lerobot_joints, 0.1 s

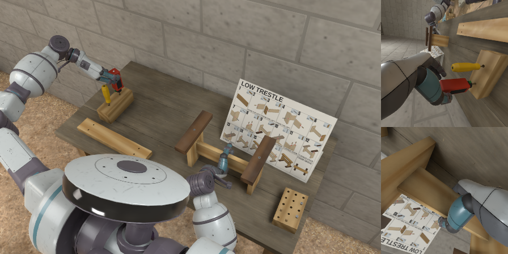R joints 40 10 -42 125 156 77 38, 676 20 99, 98 8 17, 17 2 -99, 24, tips 22 29 150, 30 80 151, 7 66 151. L joints 89 81 -55 71 136 -77 -137, 712 660 218, 69 -15 -71, 25 97 4, 57, tips 21 -19 153, 30 -97 154, 6 -96 154. Torso joints 407. Base. Camera -73 -300 1222, 53 36 -77, 51 -86 -4
{"right_j1.pos": 40.5, "right_j2.pos": 9.7, "right_j3.pos": -42.2, "right_j4.pos": 125.4, "right_j5.pos": 156.0, "right_j6.pos": 77.1, "right_j7.pos": 38.0, "right_grip.pos": 20, "right_thumb_x.pos": 21.9, "right_thumb_y.pos": 28.5, "right_thumb_z.pos": 149.7, "right_index_x.pos": 30.1, "right_index_y.pos": 80.2, "right_index_z.pos": 150.9, "right_middle_x.pos": 6.8, "right_middle_y.pos": 66.0, "right_middle_z.pos": 150.7, "left_j1.pos": 89.4, "left_j2.pos": 81.2, "left_j3.pos": -55.4, "left_j4.pos": 71.4, "left_j5.pos": 136.3, "left_j6.pos": -77.2, "left_j7.pos": -137.2, "left_grip.pos": 48, "left_thumb_x.pos": 21.4, "left_thumb_y.pos": -19.2, "left_thumb_z.pos": 152.7, "left_index_x.pos": 29.6, "left_index_y.pos": -96.8, "left_index_z.pos": 154.3, "left_middle_x.pos": 6.2, "left_middle_y.pos": -96.5, "left_middle_z.pos": 154.1, "t1.pos": 407.3, "forward.pos": 0.0, "left.pos": 0.0, "turn_left.pos": 0.0}

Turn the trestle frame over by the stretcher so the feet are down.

{"right_j1.pos": 40.7, "right_j2.pos": 9.7, "right_j3.pos": -42.3, "right_j4.pos": 125.3, "right_j5.pos": 156.1, "right_j6.pos": 77.5, "right_j7.pos": 37.6, "right_grip.pos": 7, "right_thumb_x.pos": 25.4, "right_thumb_y.pos": 71.5, "right_thumb_z.pos": 135.6, "right_index_x.pos": 29.8, "right_index_y.pos": 66.2, "right_index_z.pos": 147.9, "right_middle_x.pos": 6.8, "right_middle_y.pos": 57.0, "right_middle_z.pos": 146.7, "left_j1.pos": 89.7, "left_j2.pos": 83.4, "left_j3.pos": -54.1, "left_j4.pos": 73.3, "left_j5.pos": 136.9, "left_j6.pos": -78.5, "left_j7.pos": -135.7, "left_grip.pos": 48, "left_thumb_x.pos": 21.6, "left_thumb_y.pos": -19.3, "left_thumb_z.pos": 152.8, "left_index_x.pos": 29.6, "left_index_y.pos": -96.6, "left_index_z.pos": 154.3, "left_middle_x.pos": 6.2, "left_middle_y.pos": -96.3, "left_middle_z.pos": 154.1, "t1.pos": 407.4, "forward.pos": 0.1, "left.pos": 0.0, "turn_left.pos": 0.0}
